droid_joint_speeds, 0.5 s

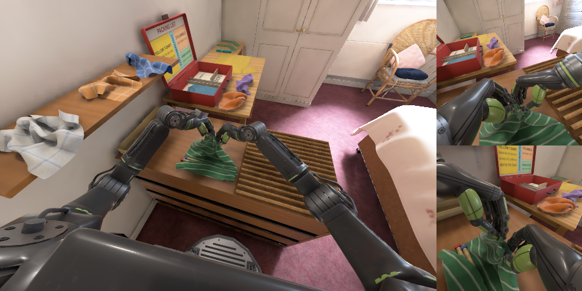R joints 49 8 -55 74 51 -53 33, 543 113 783, -20 49 -85, 92 40 2, 3, tips 16 42 121, 20 58 123, 4 62 124, -13 60 122, -27 62 109. L joints 32 31 -24 101 50 -71 33, 538 144 829, -5 -47 -88, -99 10 0, 0, tips 15 -48 122, 23 -54 125, 4 -52 124, -13 -49 122, -28 -50 109. Torso joints 345. Base. Head 12 50. Camera 98 17 1309, 63 13 -77, 21 -98 0

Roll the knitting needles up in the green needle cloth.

[0.00, 0.00, 0.00, 0.00, 0.00, 0.00, 0.00, 1.00, 0.002, 0.020, -0.007, 0.000, -0.015, -0.005, 0.000, -0.010, -0.002, 0.000, -0.005, 0.000, 0.000, -0.006, 0.000, 0.00, 0.00, 0.00, 0.00, 0.00, 0.00, 0.00, 1.00, 0.000, 0.000, 0.000, 0.000, 0.000, 0.000, 0.000, 0.000, 0.000, 0.000, 0.000, 0.000, 0.000, 0.000, 0.000, 0.000, 0.000, 0.000, 0.000, 0.00, 0.00]
